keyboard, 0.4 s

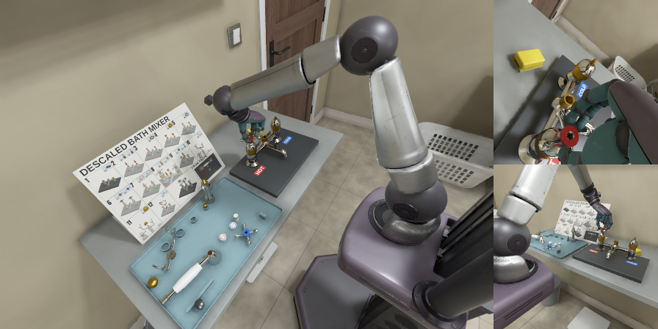R -31 524 671, 0 100 0, 58 0 82, 30, tips 15 24 124, 24 69 125, 7 69 125, -10 42 58, -22 41 52. Base. Camera 1504, -6 71 71, 100 9 0

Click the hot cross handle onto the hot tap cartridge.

> a1 r12 middle -1 0 0 ring 0 -4 4 little 0 0 3
